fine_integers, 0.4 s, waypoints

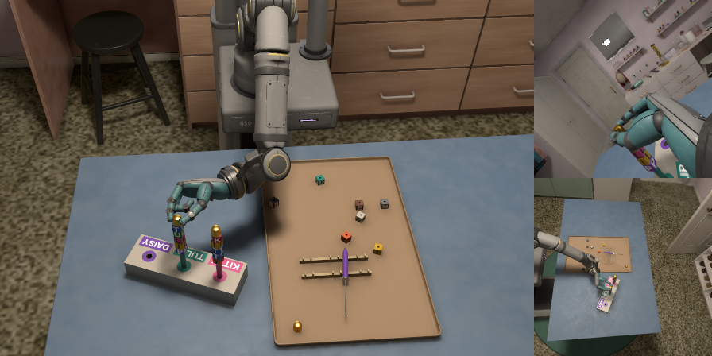R 625 -184 1018, 91 -41 -3, -41 -91 1, 3, tips 12 28 104, 13 51 106, 6 37 55. Base. Camera 1356 -87 1852, -70 6 -71, 8 100 0
62542,-18378,101808,20225,-4277,19547,318,1193,2805,10413,1297,5071,10556,561,3695,5508,0,0,0

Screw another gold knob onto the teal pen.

62361,-18189,101575,19990,-4859,19157,0,1333,3204,10317,1421,4649,10414,563,3760,5364,-3,0,0
